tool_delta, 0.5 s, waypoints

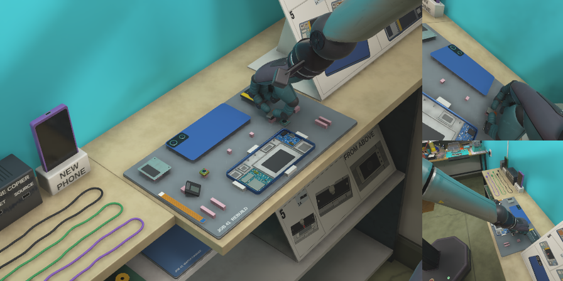R 61 814 1029, -1 100 0, -74 -1 67, 0, tips 17 35 106, 18 57 108, 7 44 69, -10 41 61, -21 40 55. Camera 834, -4 64 76, 100 6 0

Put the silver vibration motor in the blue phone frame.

R516490499501501502499t500503499i501498499m500500500r500500500l500500500
